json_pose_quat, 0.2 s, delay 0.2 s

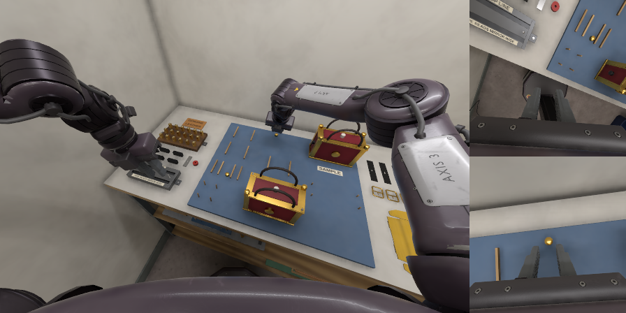R 730 -201 69, 43 -15 -89, -35 -94 -1, 27. L 389 218 211, 1 -21 -98, 5 -98 21, 24. Base. Head 0 50. Camera 134 1 587, 64 0 -77, 0 -100 0
{"right": {"position": [0.730, -0.201, 0.069], "rotation": [0.035, 0.956, -0.172, 0.233], "gripper": 0.027}, "left": {"position": [0.389, 0.218, 0.211], "rotation": [0.107, 0.994, 0.026, 0.004], "gripper": 0.024}, "base": [0.000, 0.000, 0.000], "head": [0.001, 0.872]}

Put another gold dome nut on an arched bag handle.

{"right": {"position": [0.735, -0.203, 0.067], "rotation": [0.039, 0.958, -0.153, 0.239]}, "left": {"position": [0.407, 0.251, 0.213], "rotation": [0.127, 0.934, 0.331, -0.033]}}
